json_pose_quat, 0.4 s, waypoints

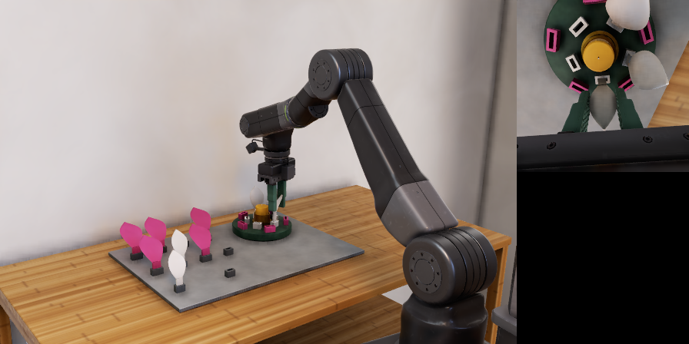R 703 -24 897, -3 -1 -100, 44 -90 0, 31. Base. Camera -652 755 1430, 85 -45 -27, -47 -88 1
{"arm": {"position": [0.703, -0.024, 0.897], "rotation": [0.004, 0.974, 0.228, -0.014], "gripper": 0.031}, "base": [0.000, 0.000, 0.000]}

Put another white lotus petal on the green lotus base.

{"arm": {"position": [0.703, -0.024, 0.887], "rotation": [0.002, 0.973, 0.228, -0.020], "gripper": 0.028}}
